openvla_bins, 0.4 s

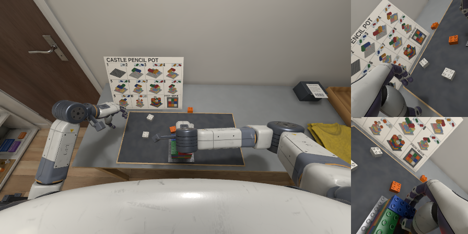R 24 96 649, 2 57 82, 1 -82 57, 26, tips 15 25 124, 23 66 126, 6 66 125, -10 43 56, -22 42 51. L -269 19 644, 0 53 85, -55 71 -44, 54, tips 15 -12 125, 24 -81 125, 6 -81 125, -10 -40 66, -22 -39 60. Base. Head -1 58. Camera 696, 0 -53 -85

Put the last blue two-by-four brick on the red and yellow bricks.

128 129 128 128 128 128 83 127 107 133 129 141 131 129 139 131 128 128 128 128 128 128 128 128 128 128 128 128 144 128 128 128 128 128 128 128 128 128 128 128 128 128 128 128 128 128 128 128 128
